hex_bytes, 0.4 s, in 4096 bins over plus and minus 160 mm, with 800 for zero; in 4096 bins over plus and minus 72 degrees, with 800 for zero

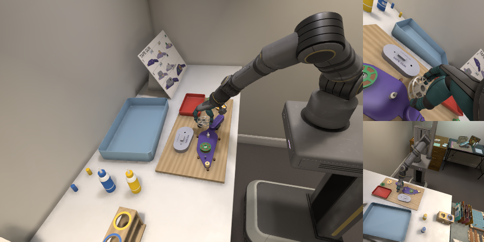R 45 581 663, 0 100 0, -91 0 41, 48, tips 13 9 104, 17 70 105, 3 69 105. Base. Camera 662, -6 65 76, 100 9 0

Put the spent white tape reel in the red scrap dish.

48BB718087FF7FC9B26F1800800800800800800800800800800800800
